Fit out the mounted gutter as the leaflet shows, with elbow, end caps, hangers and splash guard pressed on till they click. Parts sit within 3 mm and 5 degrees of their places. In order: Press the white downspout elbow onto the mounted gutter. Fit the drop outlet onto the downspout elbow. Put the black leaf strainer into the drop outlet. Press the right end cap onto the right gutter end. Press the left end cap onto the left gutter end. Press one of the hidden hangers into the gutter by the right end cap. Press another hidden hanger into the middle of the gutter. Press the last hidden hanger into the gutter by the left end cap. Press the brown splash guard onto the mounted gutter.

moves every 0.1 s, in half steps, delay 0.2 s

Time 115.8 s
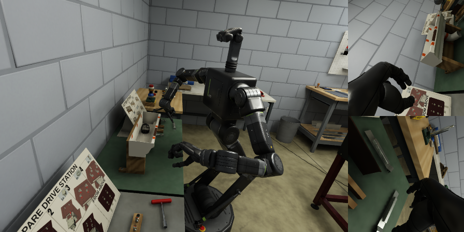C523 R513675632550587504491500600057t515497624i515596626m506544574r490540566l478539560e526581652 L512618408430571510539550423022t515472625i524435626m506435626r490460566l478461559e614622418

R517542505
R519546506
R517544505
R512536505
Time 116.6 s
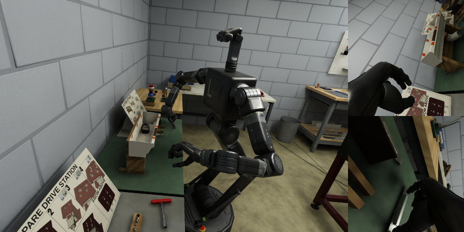C523 R518688634550587504492501600057t513497624i515596626m506544574r490540566l478539560e525587649 L512618408430571510539550423022t515472625i524435626m506435626r490460566l478461559e614622418

Rt502504501i500497501m500500499
Rt502511501i501490501m500500497r500500498l501500498
Rt502518501i501483501r500500497
Rt502517501i502483501m500500497l501500497
Rt502516500i502485500m500500497r500500497l501500497
R499496502500500500500i502485500m500500497r500500497
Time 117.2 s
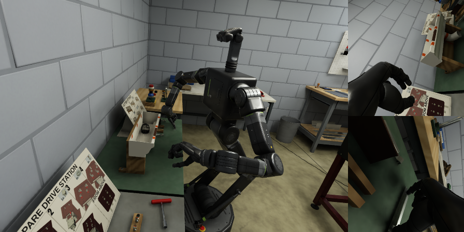C523 R518689634550587504492500600050t514502625i514591626m506544572r490540564l479539558e525587649 L512618408430571510539550423022t515472625i524435626m506435626r490460566l478461559e614622418

R499490502t501515500m500500497l500500498
R497472500t501516500i501485500m500500497r500500497l500500498
R498458499t500516500m500500497l500500498
R498460499
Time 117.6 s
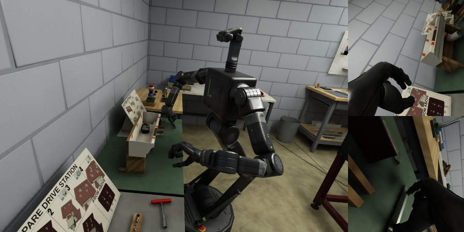C523 R518688634550587504492500600048t515504625i515589626m506544569r490540561l479539555e525587650 L512618408430571510539550423022t515472625i524435626m506435626r490460566l478461559e614622418

R500470500m500500497r500501498l500501498
R500484500
hold
Rm500501498r500501499l500501499
